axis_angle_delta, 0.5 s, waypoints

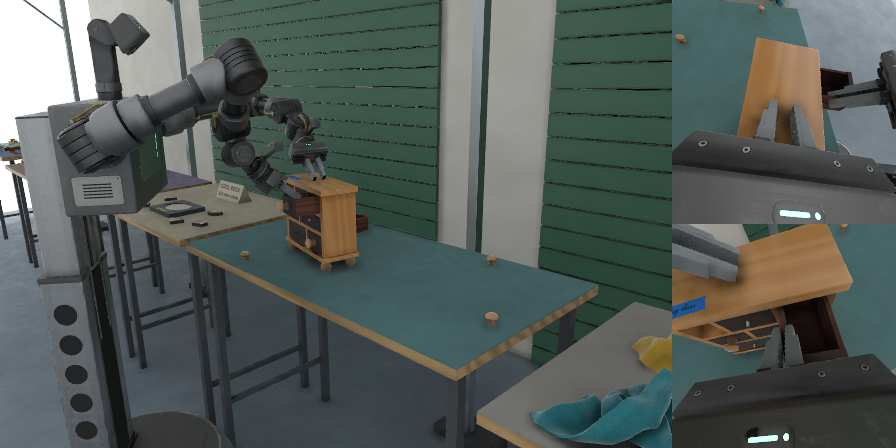R 518 16 219, 70 31 -65, 40 -92 0, 5. L 589 105 257, 26 -74 -63, -95 -33 -1, 19. Base. Camera 528 -1537 574, 6 96 -27, 100 -8 -3

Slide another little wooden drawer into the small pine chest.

right position: 1.9 0.8 -0.1; rotation: 0.63 -0.50 0.59 0.1; gripper: 0.0
left position: 0.1 0.0 -0.8; rotation: 0.89 0.43 -0.12 1.0
